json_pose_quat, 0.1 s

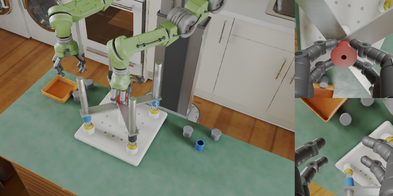R 543 -261 220, 0 0 -100, -71 70 0, 58, tips 18 -37 146, 18 37 147, -18 37 147, -18 -37 146. L 565 -1 190, 0 0 -100, 98 17 0, 16, tips 19 16 145, 18 -17 145, -18 -21 146, -18 21 146. Base. Camera 1264 418 1081, -62 -27 -74, -44 90 4
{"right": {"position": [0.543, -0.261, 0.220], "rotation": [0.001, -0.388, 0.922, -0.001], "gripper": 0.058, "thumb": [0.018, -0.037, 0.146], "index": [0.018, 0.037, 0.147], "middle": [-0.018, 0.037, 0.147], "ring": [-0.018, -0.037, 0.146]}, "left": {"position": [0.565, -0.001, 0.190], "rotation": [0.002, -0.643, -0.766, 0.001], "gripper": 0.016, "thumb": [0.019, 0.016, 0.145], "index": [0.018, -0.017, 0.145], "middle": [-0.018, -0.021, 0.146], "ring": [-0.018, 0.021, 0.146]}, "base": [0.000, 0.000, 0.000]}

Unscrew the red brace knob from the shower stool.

{"right": {"position": [0.544, -0.262, 0.219], "rotation": [0.001, -0.388, 0.922, 0.000], "middle": [-0.018, 0.038, 0.146], "ring": [-0.018, -0.037, 0.147]}, "left": {"position": [0.566, -0.003, 0.190], "rotation": [0.002, -0.430, -0.903, -0.001], "gripper": 0.001, "thumb": [0.018, 0.006, 0.141], "index": [0.018, -0.001, 0.139], "middle": [-0.018, -0.001, 0.139], "ring": [-0.018, 0.001, 0.138]}}
